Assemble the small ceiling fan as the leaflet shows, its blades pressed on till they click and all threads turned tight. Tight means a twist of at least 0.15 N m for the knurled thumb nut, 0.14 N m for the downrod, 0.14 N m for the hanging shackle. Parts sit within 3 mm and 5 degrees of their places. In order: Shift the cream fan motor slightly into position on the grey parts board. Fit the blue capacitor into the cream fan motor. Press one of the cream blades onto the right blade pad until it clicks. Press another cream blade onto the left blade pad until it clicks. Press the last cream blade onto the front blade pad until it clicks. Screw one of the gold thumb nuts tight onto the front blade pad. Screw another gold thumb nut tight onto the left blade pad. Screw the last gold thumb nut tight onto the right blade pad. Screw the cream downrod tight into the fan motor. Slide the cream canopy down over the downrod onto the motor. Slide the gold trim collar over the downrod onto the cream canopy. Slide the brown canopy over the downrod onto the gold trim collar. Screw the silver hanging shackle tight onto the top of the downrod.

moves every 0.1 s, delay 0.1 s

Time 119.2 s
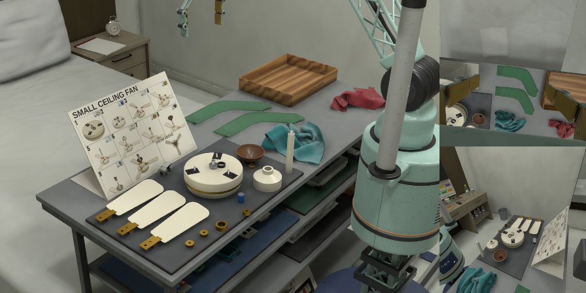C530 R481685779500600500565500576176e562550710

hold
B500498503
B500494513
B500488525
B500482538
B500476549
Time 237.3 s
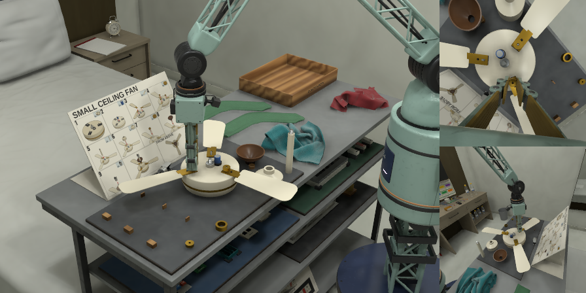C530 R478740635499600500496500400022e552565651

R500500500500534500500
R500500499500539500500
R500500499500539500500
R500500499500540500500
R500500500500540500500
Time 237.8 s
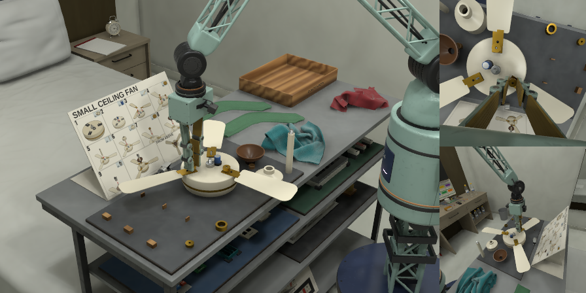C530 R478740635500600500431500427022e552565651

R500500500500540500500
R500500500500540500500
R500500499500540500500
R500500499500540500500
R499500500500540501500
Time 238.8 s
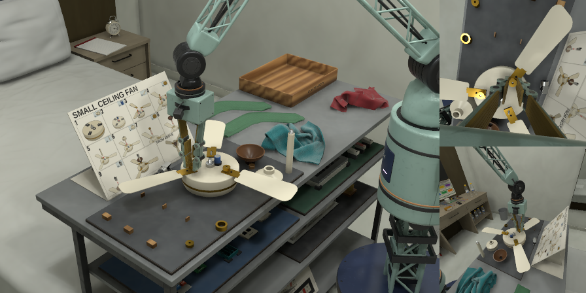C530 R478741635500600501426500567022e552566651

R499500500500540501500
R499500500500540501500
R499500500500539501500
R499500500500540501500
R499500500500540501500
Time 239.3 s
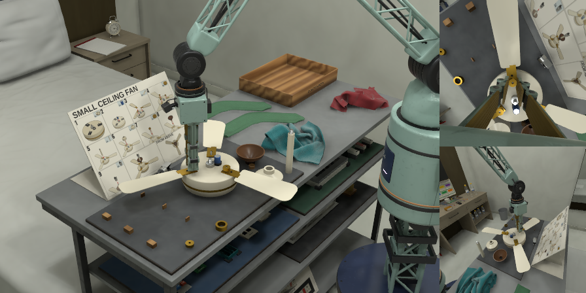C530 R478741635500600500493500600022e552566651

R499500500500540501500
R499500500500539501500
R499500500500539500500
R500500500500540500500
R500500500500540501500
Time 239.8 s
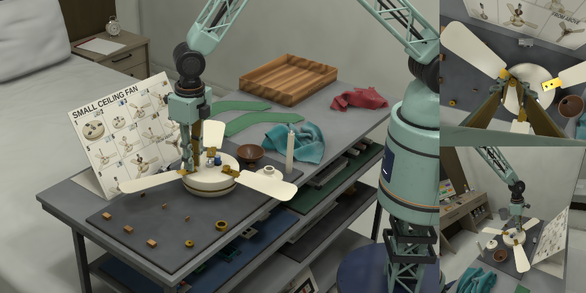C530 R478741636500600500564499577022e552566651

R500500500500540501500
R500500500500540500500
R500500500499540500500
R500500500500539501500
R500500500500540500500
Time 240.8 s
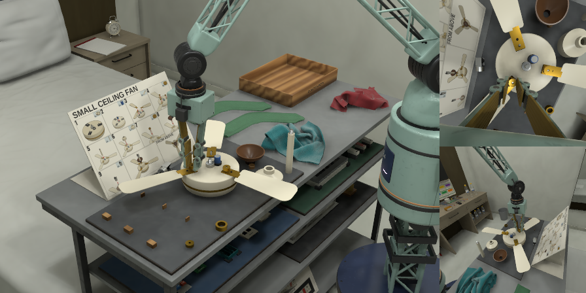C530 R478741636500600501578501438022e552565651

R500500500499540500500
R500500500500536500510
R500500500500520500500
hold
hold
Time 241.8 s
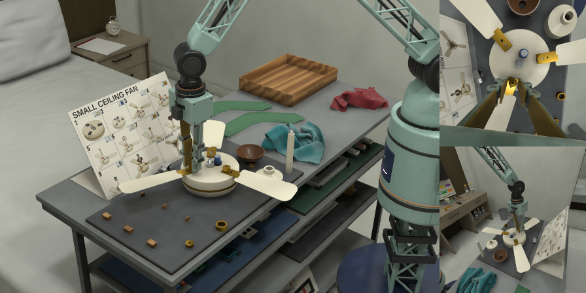C530 R478741636500600500575501434032e552565651

R500500500500461500500
R500500500500461500500
R500500500500461500500
R500500500500461500500
R500500500500461499500
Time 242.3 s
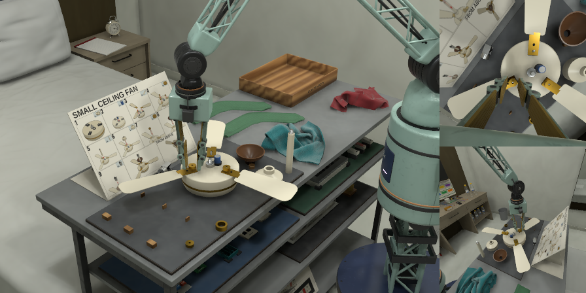C530 R478741635499600500600501503032e552565651

R500500500500461499500
R500500500500461500500
R500500500500461500500
R500500500500461500500
R499500500500461500500
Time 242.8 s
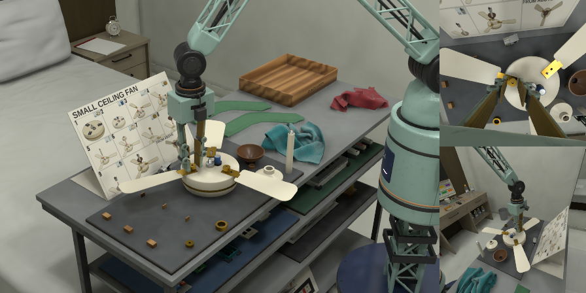C530 R478741635500600500570500571032e552566651

R500499500500461500500
R500500500500461500500
R500500500501461500500
R500500500501461500500
R500500500500461500500
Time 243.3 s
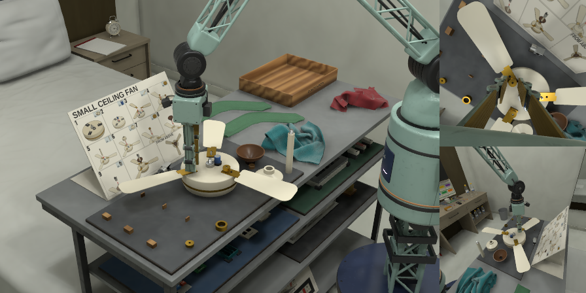C530 R478741635500600501502499600032e552565651

R500500500500461500500
R500500500500461500500
R500500500500461500500
R500500500500461499500
R500500500500461499500
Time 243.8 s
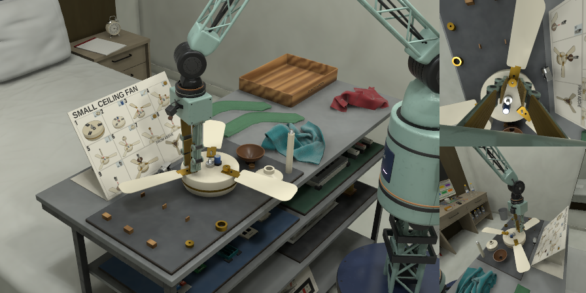C530 R478741635500600500433500574032e552566651

R500500500500462500500
R500500500500462500500
R500500500500461500500
R500500500500460500500
R500500500500461500500
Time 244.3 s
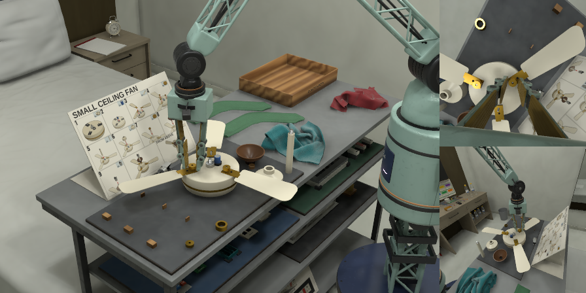C530 R478741636500600500400500508032e552566651

R500500500500461500500
R500500500500461500500
R500500500500461500500
R500500500500461500500
R500500500500461500500
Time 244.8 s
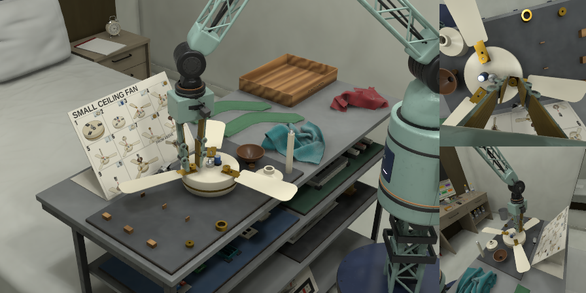C530 R478741635500600500422500438032e552566651

R500500500500461500500
R500500500500462500500
R500500500500475500500
R500500500500491500500
hold
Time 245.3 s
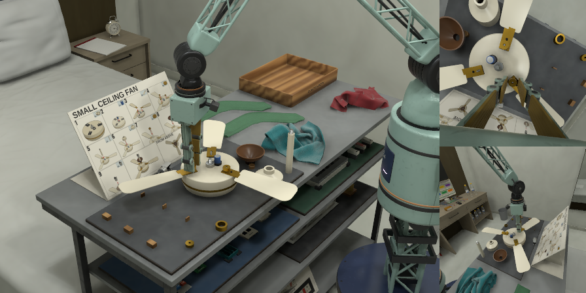C530 R478741635500600500464500407032e552565651

hold
R500500500500501500486
hold
R500500500500500500500
hold
hold
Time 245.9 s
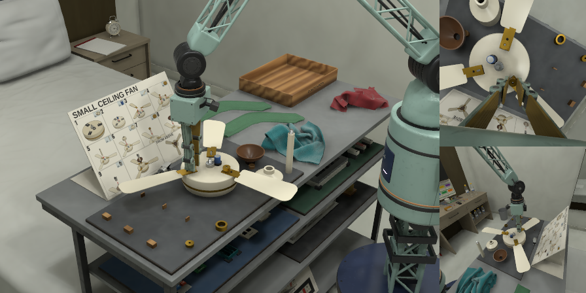C530 R478741636500600500464500407023e552565651

hold
R500500500500501500494
R500500500500514500500
R500500500500530500500
R500500500500537500500
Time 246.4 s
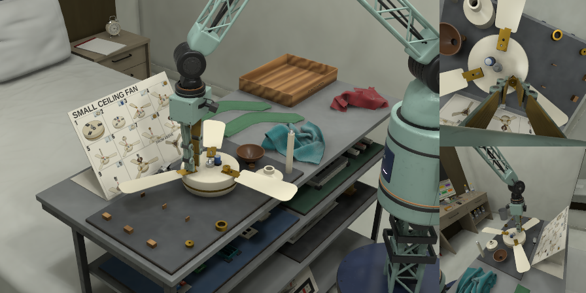C530 R478741636500600500443500417022e552566651

R500500500500538500500
R500500500500539500500
R500500500500539500500
R500500500500539500500
R500500500500539501500
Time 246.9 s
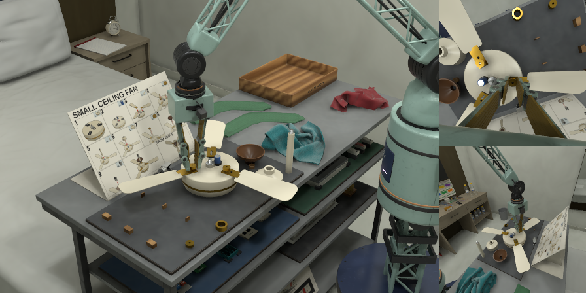C530 R478741636500600500402500478022e552566651

R500500500500539501500
R500500500500539500500
R500500500500539500500
R500500500500539500500
R500500500500539500500
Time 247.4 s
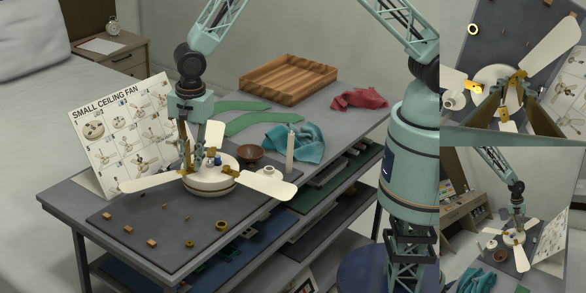C530 R478741635500600501414500551022e552566651

R500500500500539501500
R500500500500539501500
R499500500499539500500
R499500500500539500500
R500500500500539500500
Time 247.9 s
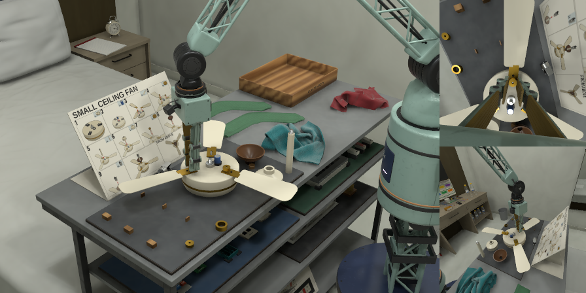C530 R478741635500600501472499596022e552566650

R500500500500539501500
R500500500500539501500
R500500500500539500500
R499500500499539500500
R500500500499539500500
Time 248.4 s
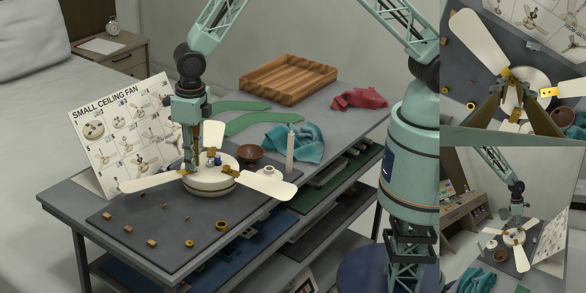C530 R478741635500600500545500589022e552566651

R500500500500539501500
R500500500500539501500
R500500500500539501500
R499500500500539500500
R500500500499539500500
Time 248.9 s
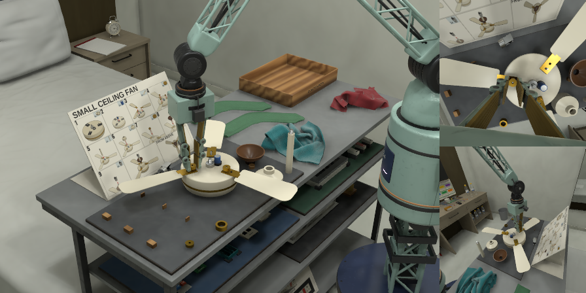C530 R478741635500600501594500534022e552566650

R500500500499539501500
R500500500500539501500
R500500500500540500500
R500500500500539500500
R500500500500539500500
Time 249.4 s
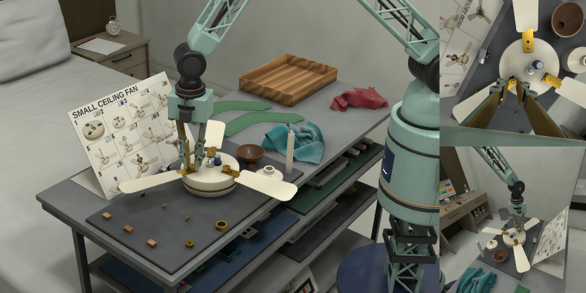C530 R478741635500600500591500460022e552566651

R500500500500539500500
R500500500500539501500
R500500500500539501500
R500500500500531500510
R500500500500516500500
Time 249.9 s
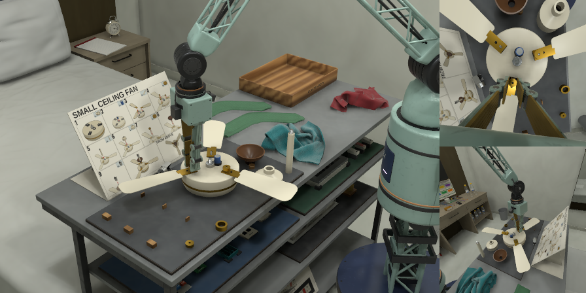C530 R478741635500600501543501410022e552566651

hold
hold
R500500500500491500500
R500500500500476500500
R500500500500465500500
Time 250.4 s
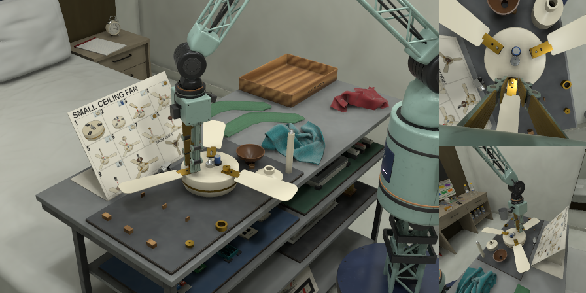C530 R478741635500600501554501416033e552566650

R500500500500461500500
R500500500500460500500
R500500500500460499500
R500500500500461499500
R500500500500461500500
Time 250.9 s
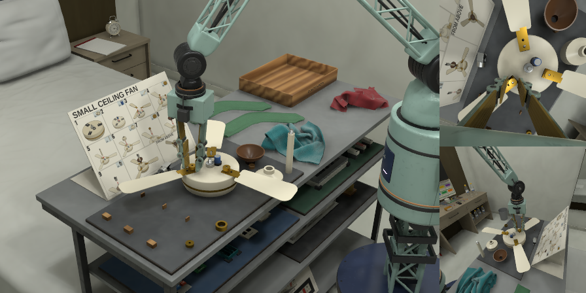C530 R478741635500600500597500476033e552566651

R500500500500461500500
R500500500500461500500
R500500500500461500500
R500499500500461500500
R500500500500461500500
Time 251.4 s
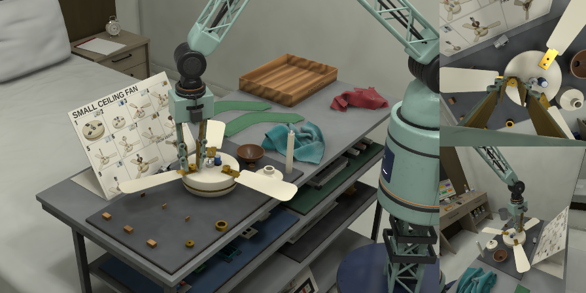C530 R478741635499600500587500549033e552565651

R500500500500461500500
R500500500501461500500
R500500500501461500500
R500500500500461499500
R500500500500461499500
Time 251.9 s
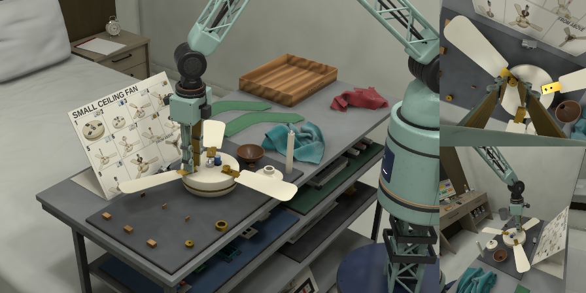C530 R478741635500600500529500596033e552566651

R500500500500461500500
R500500500500461500500
R500500500500461500500
R500500500500462500500
R500500500500462500500
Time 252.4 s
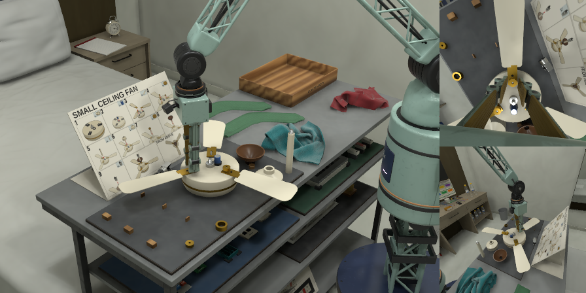C530 R478741635500600500456500590033e552566651

R500500500500461500500
R500500500500461500500
R500500500500461500500
R500500500500461500500
R500500500501461500500
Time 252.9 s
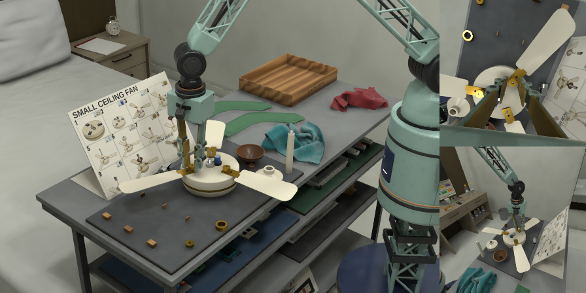C530 R478741635500600500406500535033e552566651

R500500500501461500500
R500500500500461500500
R500500500500461500500
R500500500500461500500
R500500500500461500500
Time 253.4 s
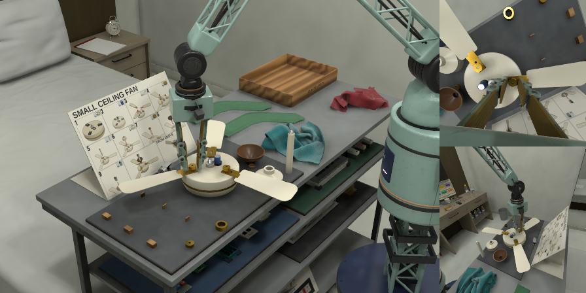C530 R478741635499600500408500461033e552565651

R500500501500461499500
R500500500500461500500
R500500500500461500500
R500500500500464500500
R500500500500478500500
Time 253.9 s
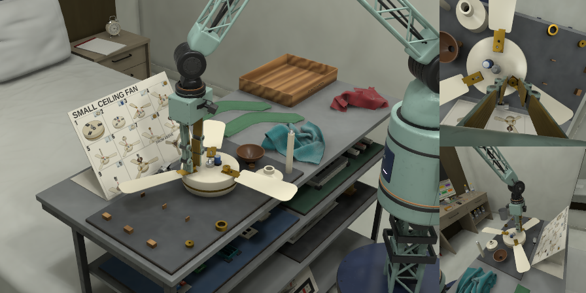C530 R478741636500600500458500409033e552566651

R500500500500493500500
hold
hold
R500500500500501500485
hold
hold
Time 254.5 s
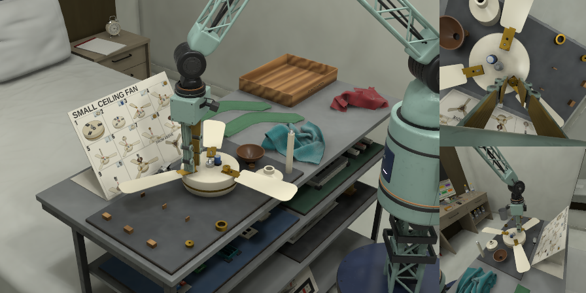C530 R478741636500600500463500407023e552566651

hold
R500500500500502500500
R500500500500516500494
R500500500500532500500
R500500500500539500500
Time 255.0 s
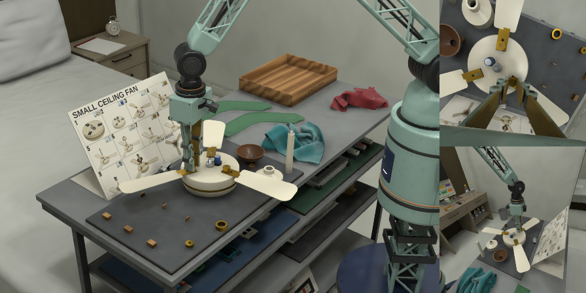C530 R478741636500600500442500419022e552566651

R500500500500539500500
R500500500500539500500
R500500500500539500500
R500500500500539500500
R500500500500539500500
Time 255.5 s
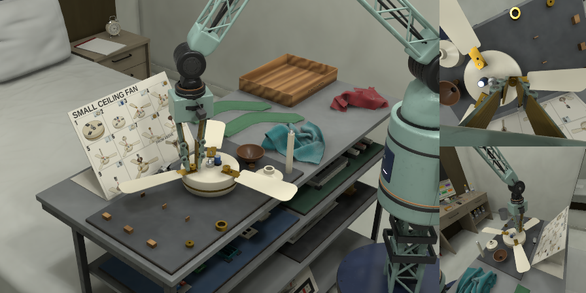C530 R478741636500600500402500481022e552566651

R500500499500539501500
R500500499500539501500
R500500500500539500500
R499500500499539500500
R499500500500539501500
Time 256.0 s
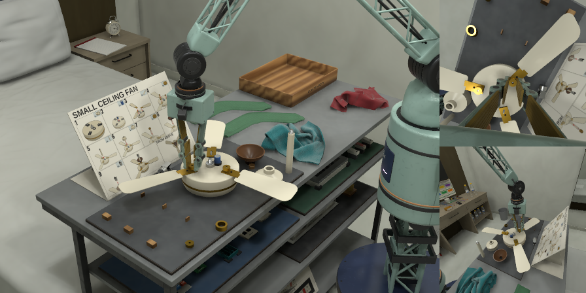C530 R478741636500600501416500554022e552566651

R499500500500539500500
R499500499500539500500
R499500500499539501500
R499500500500539501500
R499500500500539501500
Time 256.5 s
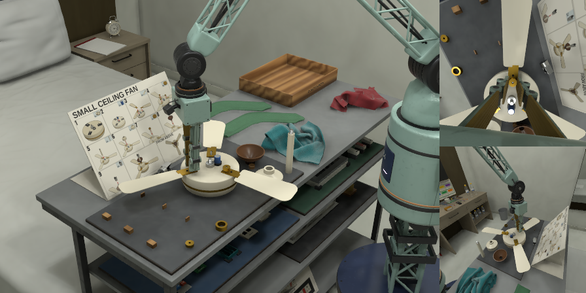C530 R478741636500600500475500597022e552566651

R499500500500539500500
R499500500499539501500
R499500500500539501500
R499500500500539501500
R499500500500539500500
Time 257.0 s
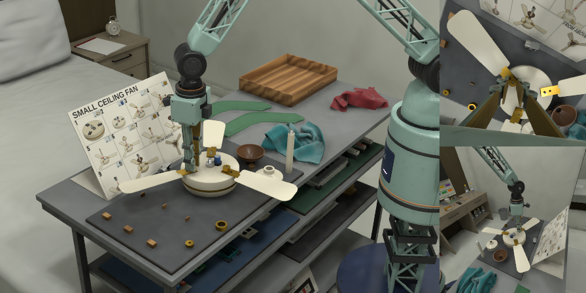C530 R478741635500600501555499584022e552566650

R499500500499539500500
R499500500500539501500
R499500500500539501500
R499500500500539501500
R499500500499539501500
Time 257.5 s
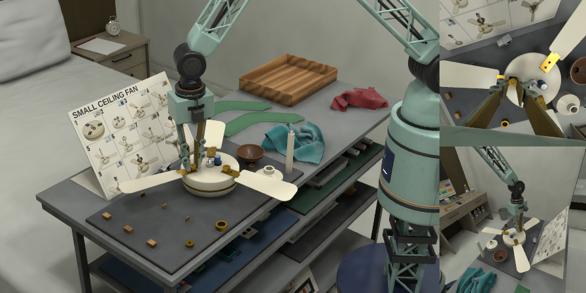C530 R478741635500600501595500530022e552566650

R499500500499539501500
R499500500500539501500
R499500500500539500500
R500500500500539500500
R500500500500539501500
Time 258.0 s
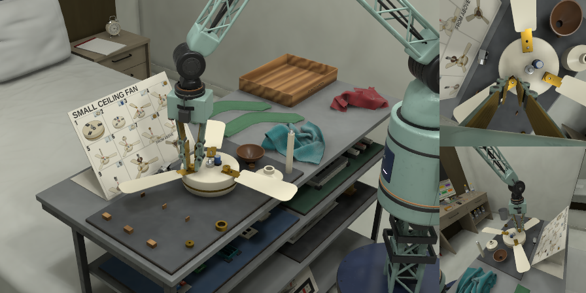C530 R478741635500600501590500457022e552566651

R500500500500539501500
R500500500500539501500
R500500500500539500510
R500500500500528500500
R500500500500512501500
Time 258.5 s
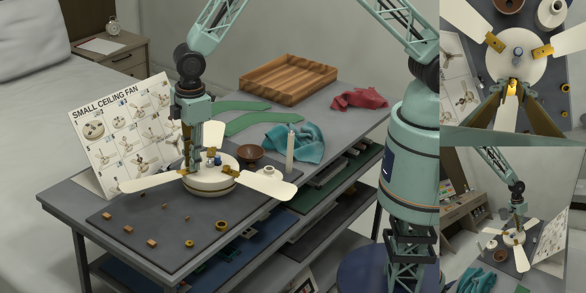C530 R478741636500600501542500409029e552566651

hold
R500500500500500500500
R500500500500489499500
R500500500500473500500
R500500500500463500500
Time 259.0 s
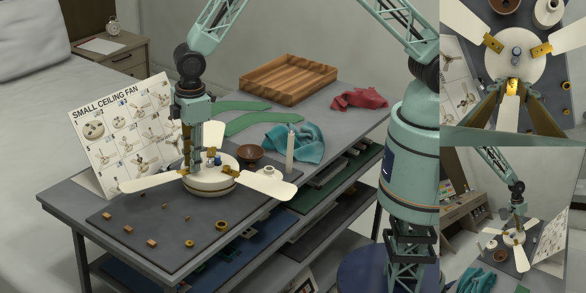C530 R478741635500600501557501418033e552566651

R500500500500461500500
R500500500500461500500
R500500500500461500500
R500500500500461500500
R500500500500461499500
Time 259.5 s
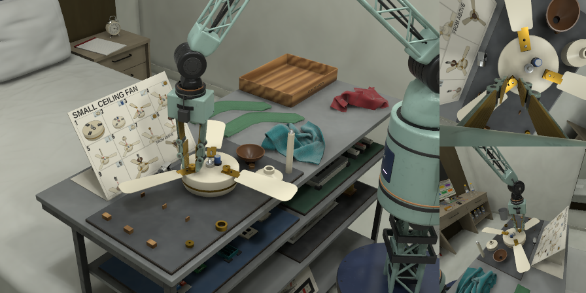C530 R478741635499600500598501479033e552566651

R500500500500461499500
R500500500500461500500
R500500500500461500500
R500500500500461500500
R500500500500461500500
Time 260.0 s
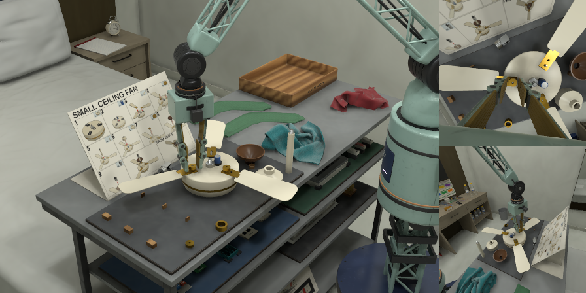C530 R478741635500600500586500552033e552566651

R500500500500461500500
R500500500500461500500
R500500500501461500500
R500500500501461500500
R500500500500461500500
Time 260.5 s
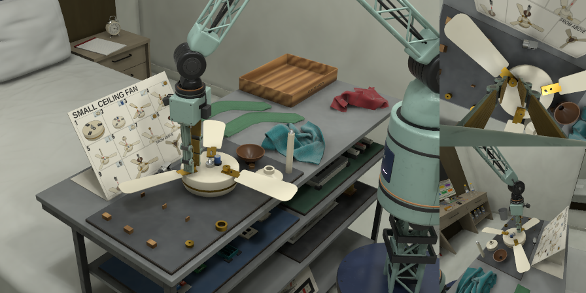C530 R478741635499600501526500596033e552566650

R500500501500461500500
R500500500500461500500
R500500500500462499500
R500500500500461499500
R500500500500461500500
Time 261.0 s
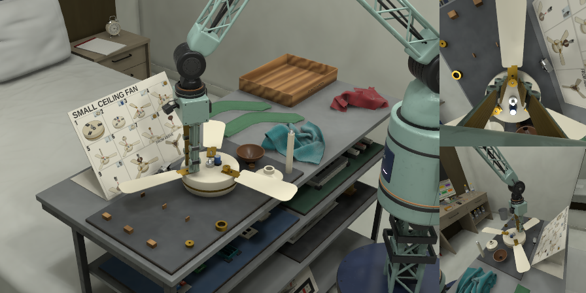C530 R478741636500600500453500588033e552566651

R500500500500461500500
R500500500500461500500
R500500500500461500500
R500500500500461500500
R500500500500461500500
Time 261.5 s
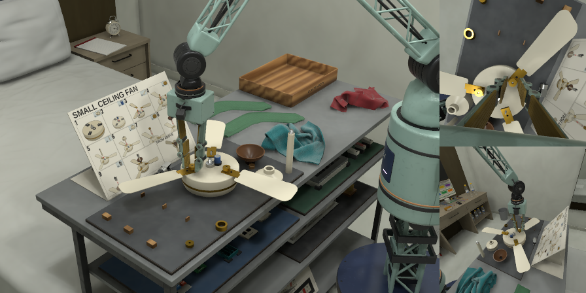C530 R478741636500600500405500532033e552566651

R500500500500461500500
R500500500500461500500
R500500500500461500500
R500500500500462500500
R500500500500462500500
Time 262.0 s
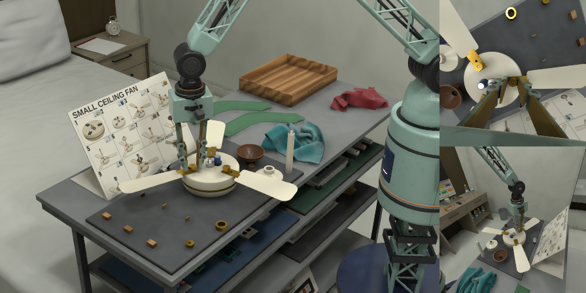C530 R478741636500600500409500459033e552566651

R500500500500461500500
R500500500500461500500
R500500500500461500500
R500500500500466500500
R500500500500481500500
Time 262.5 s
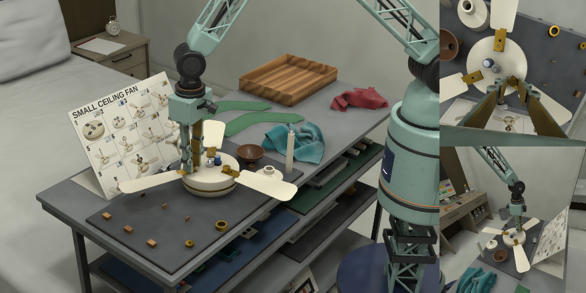C530 R478741635500600500459500409033e552566651

hold
hold
hold
R500500500500500500485
hold
hold
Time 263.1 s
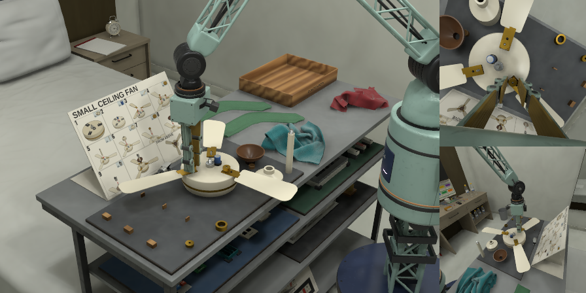C530 R478741635500600500464500407025e552566651

hold
hold
hold
R500500500500505500494
R500500500500521500500
R500500500500534500500
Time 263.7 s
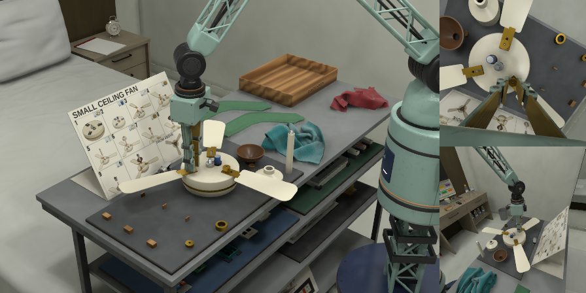C530 R478741636500600500457500410022e552566651

R500500500500538500500
R500500500500539500500
R500500500500539500500
R500500500500539501500
R500500499500539501500
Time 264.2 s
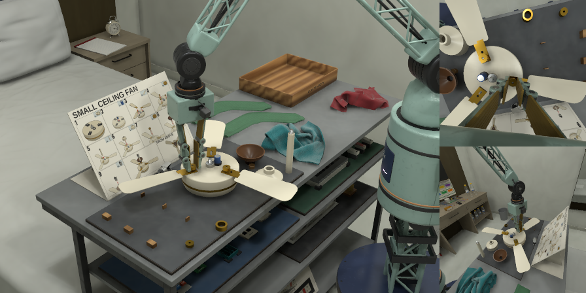C530 R478741636500600500407500462022e552566651

R500500499500539500500
R500500500499539500500
R500500500500539500500
R500500500500539500500
R500500499500539500500
